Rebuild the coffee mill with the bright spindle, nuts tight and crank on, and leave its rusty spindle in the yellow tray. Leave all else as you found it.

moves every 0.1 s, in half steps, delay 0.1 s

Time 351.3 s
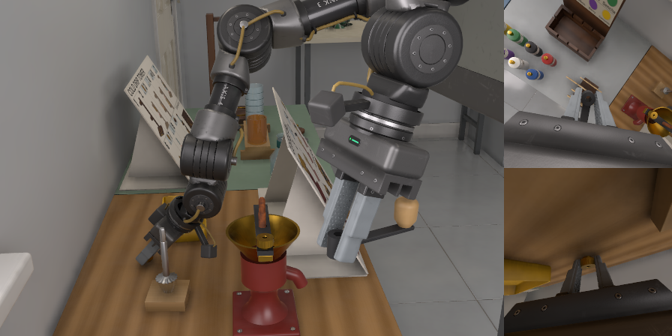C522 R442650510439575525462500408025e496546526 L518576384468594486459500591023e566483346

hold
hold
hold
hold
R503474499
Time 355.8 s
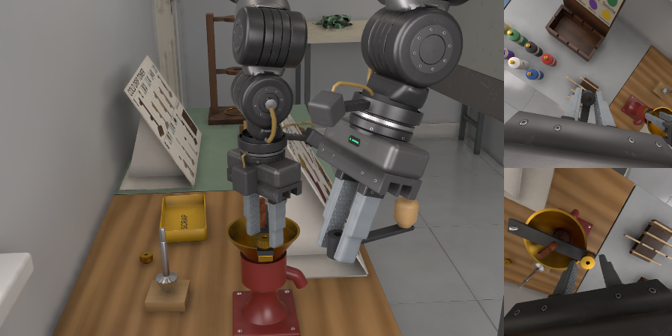C522 R502607446501600500564500424041e501515502 L518576384468594486459500591023e565483346

R500506500499498502460
hold
hold
hold
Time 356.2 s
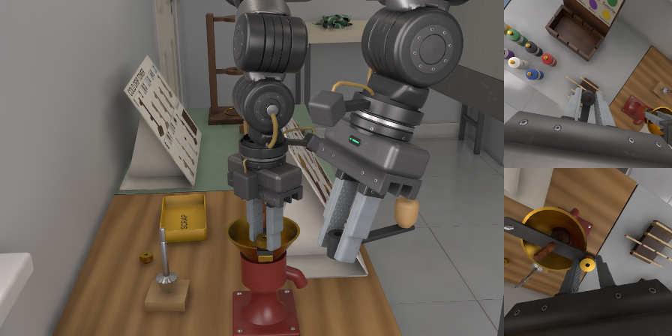C522 R502608446500600500565500424025e501515502 L518576384468594486459500591023e565483346

hold
hold
R502500501500474500500
R502500501500426500500
R502500501500390500500e509466490
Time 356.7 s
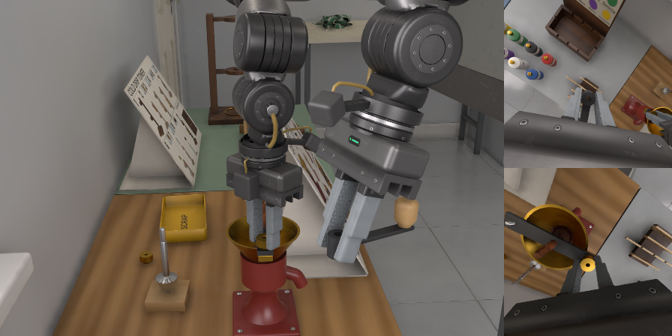C522 R502608446500600500581500441024e501514502 L518576384468594486459500591023e565483346

R500500500500378500500
R500500500500376500500
R500500500502374501500
R500500500502374501500
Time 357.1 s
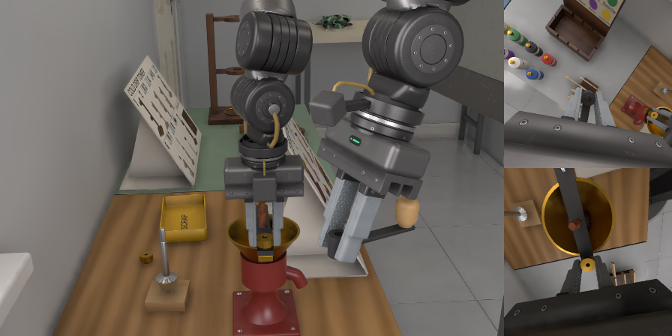C522 R502608446500600500597500524024e503507499 L518576384468594486459500591023e566483346

R500500500500374500500
R500500500500376500500e503496495
R500500500500374500500e499502502
R500500500500374500500e499502502
